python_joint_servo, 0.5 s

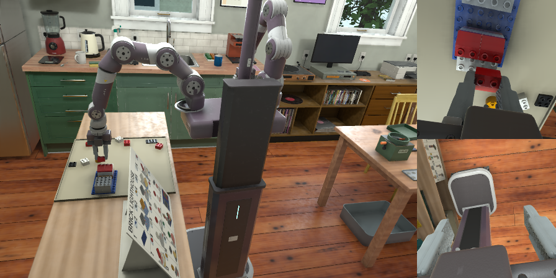R joints -4 -7 25 128 0 34 4, 303 -172 303, 0 0 -100, 0 -100 0, 94. L joints 89 44 27 91 0 18 85, 65 581 101, 0 1 -100, 9 100 1, 30. Torso joints 872. Base. Camera -1125 496 866, 82 -28 -50, -28 -96 8
right.servo_j([-0.063, -0.117, 0.439, 2.231, 0.001, 0.589, 0.063])
right.gripper.move(0.094)
left.servo_j([1.560, 0.763, 0.464, 1.592, 0.007, 0.314, 1.482])
left.gripper.move(0.030)
torso.move(0.872)
base.move(0.000, 0.000, 0.000)

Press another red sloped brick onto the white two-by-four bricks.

left.servo_j([1.567, 0.822, 0.475, 1.553, 0.007, 0.283, 1.474])
left.gripper.move(0.000)
